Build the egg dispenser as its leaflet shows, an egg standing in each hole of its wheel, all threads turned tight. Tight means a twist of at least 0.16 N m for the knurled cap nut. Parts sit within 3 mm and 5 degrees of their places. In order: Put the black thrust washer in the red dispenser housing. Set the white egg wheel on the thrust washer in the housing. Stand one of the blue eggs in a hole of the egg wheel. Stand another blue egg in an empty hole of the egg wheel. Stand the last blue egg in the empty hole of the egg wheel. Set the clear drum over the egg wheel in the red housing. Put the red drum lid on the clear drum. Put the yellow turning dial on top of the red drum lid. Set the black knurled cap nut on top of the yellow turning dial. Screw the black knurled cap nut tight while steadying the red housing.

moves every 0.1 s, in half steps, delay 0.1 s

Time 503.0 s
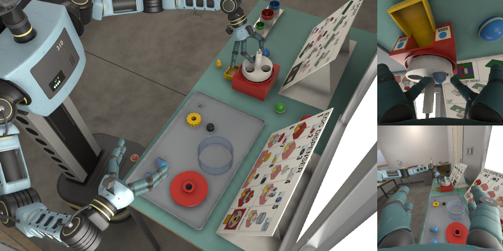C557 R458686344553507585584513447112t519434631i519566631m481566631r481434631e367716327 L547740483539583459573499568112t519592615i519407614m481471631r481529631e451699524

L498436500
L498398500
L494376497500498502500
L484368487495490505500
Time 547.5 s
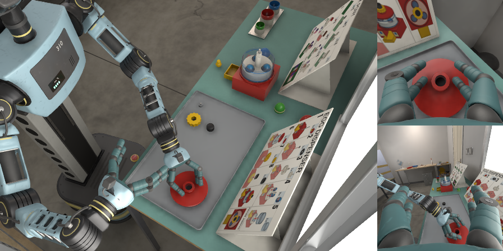C557 R458686344553507585584513447112t519434631i519566631m481566631r481434631e367716327 L483757356538560429412500453051t519534631i519466631m481466631r481533631e435726467

hold
hold
Lm500508500r500492500
Lm500505502r500494502
Lm500512498r500487498
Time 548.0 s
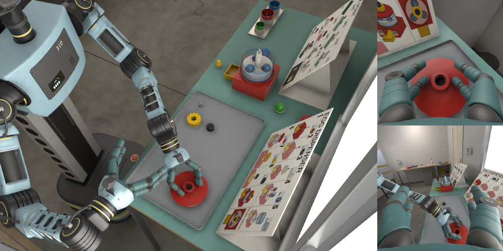C557 R458686344553507585584513447112t519434631i519566631m481566631r481434631e367716327 L483757356538560430412500453051t519534631i519466631m481469631r481531632e435726467

Lm500512498r500487497
Lm500513497r500487497
Lm500513497r500487497
hold
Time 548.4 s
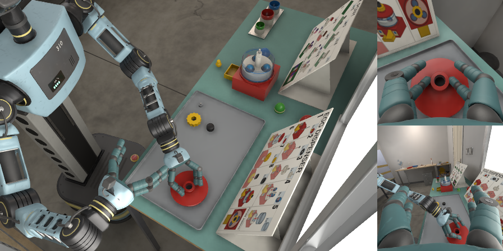C557 R458686344553507585584513447112t519434631i519566631m481566631r481434631e367716327 L483757356538560430412500453051t519534631i519466631m481474631r481525631e435726467

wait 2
L499468504
L501434508
L506402525500494500500
L513388549500488500500
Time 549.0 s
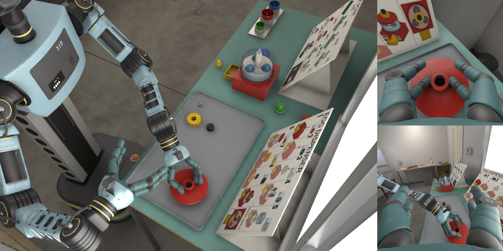C557 R458686344553507585584513447112t519434631i519566631m481566631r481434631e367716327 L483752356538560430412500453051t519534631i519466631m481474631r481525631e435726467

L522396581500480500500e530496548
L532412605500472500500e527504564
L536430625500468500500e521510573
L539440633500466500500e517512576
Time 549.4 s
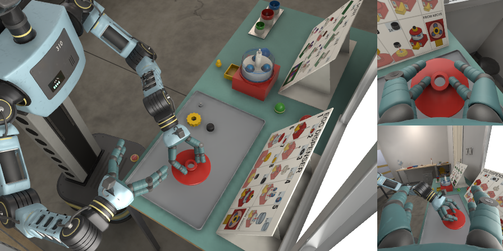C557 R458686344552507585584513447112t519434631i519566631m481566631r481434631e367716327 L487735371547560435419500442051t519534631i519466631m481474631r481525631e440726477

L540444635500464500500e513510575
L540448637500464500500e511506571
L540448637500464500500e510502569
L540448637500464500500e508500567
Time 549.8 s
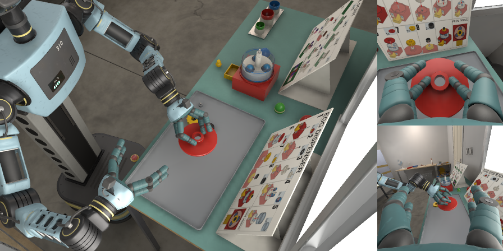C557 R458686344553507585584513447112t519434631i519566631m481566631r481434631e367716327 L493728389557560443429500429051t519534631i519466631m481474631r481525631e442727486

L540448637500464500500e509496565
L540448637500464500500e507492560
L540450637502462500500e508488558
L540450637502462500500e506486556
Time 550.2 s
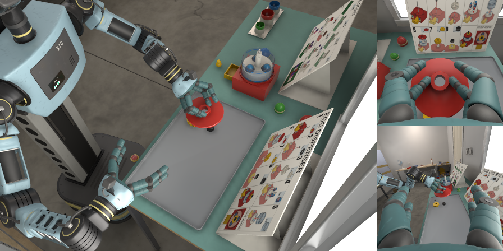C557 R458686344552507585584513447112t519434631i519566631m481566631r481434631e367716327 L500719411566560455444500417051t519534631i519466631m481474631r481525631e443727497

L540450637502462498500e506484556
L540450635500464500500e506482554
L536452625500468500500
L529458607500472500500
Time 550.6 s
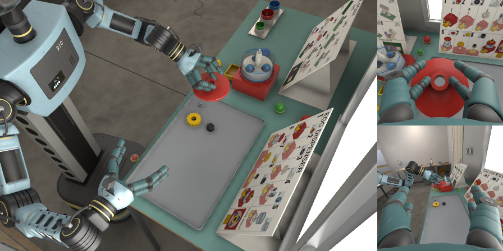C557 R458686344552507585584513447112t519434631i519566631m481566631r481434631e367716327 L507711435574560470463500407051t519534631i519466631m481474631r481525631e444724508

L519472573
L511484541
L503494517502494500500
hold
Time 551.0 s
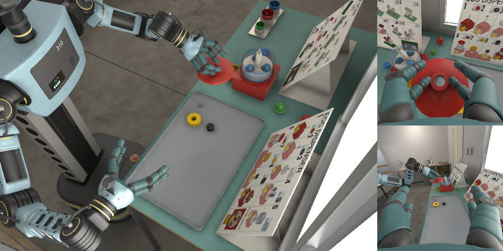C557 R458686344553507585584513447112t519434631i519566631m481566631r481434631e367716327 L510708444577560476470500404051t519534631i519466631m481474631r481525631e444723511

hold
hold
B501501500
B505506500
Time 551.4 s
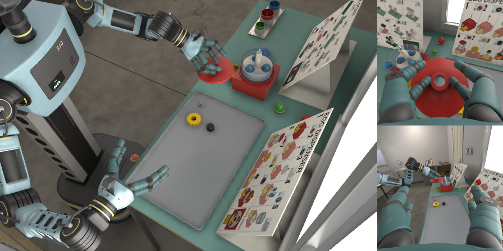C557 R458686344553507585584513447112t519434631i519566631m481566631r481434631e368716327 L510707444577560477471501404051t519534631i519466631m481474631r481525631e444723511

B512516500
B521528499
B529538499
B535544499
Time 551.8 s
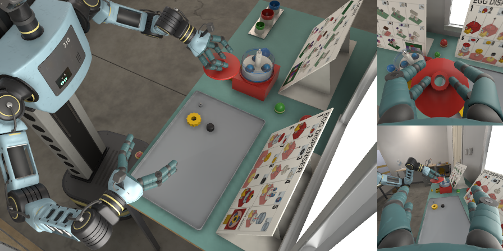C557 R469686351553507585584513447112t519434631i519566631m481566631r481434631e379716335 L521707450577560478471501404051t519534631i519466631m481474631r481525631e455723518

B537547499
B537548499
B534545499
B529538499
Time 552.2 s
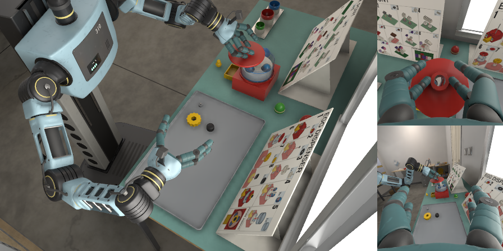C557 R491686364553507585584513447112t519434631i519566631m481566631r481434631e400716348 L543708464576560477471500404051t519534631i519466631m481474631r481525631e477723531

B522529499
B514518500
L493494495500500498500 B506507500
L493494495
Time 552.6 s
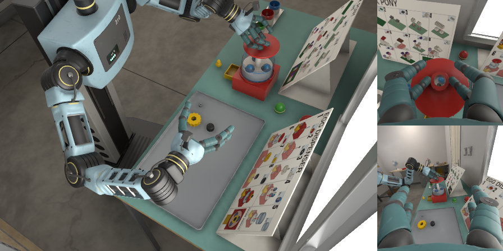C557 R500686371553507584584513447112t519434631i519566631m481566631r481434631e409716354 L553708470576560477471500404051t519534631i519466631m481474631r481525631e487723537

hold
hold
hold
hold
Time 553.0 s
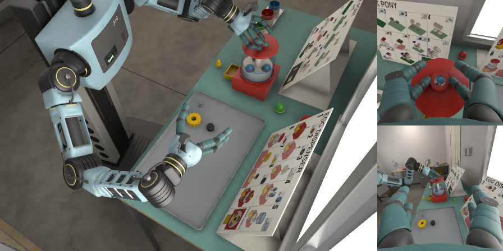C557 R499686370553507584584513446112t519434631i519566631m481566631r481434631e408716354 L552707469577560477471501404051t519534631i519466631m481474631r481525631e486723537

hold
hold
hold
hold
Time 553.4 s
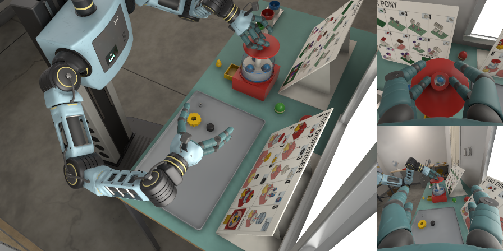C557 R499686370553507584584513446112t519434631i519566631m481566631r481434631e409716354 L552707469577560477471501404051t519534631i519466631m481474631r481525631e486723537

hold
L497510508
L494520511500500502500
L494532511
L497536508
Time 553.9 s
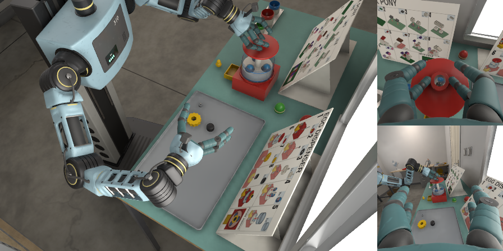C557 R499686370553507584584513446112t519434631i519566631m481566631r481434631e409716354 L551710470576560477471500404051t519534631i519466631m481474631r481525631e485724538

L497528504
hold
hold
hold
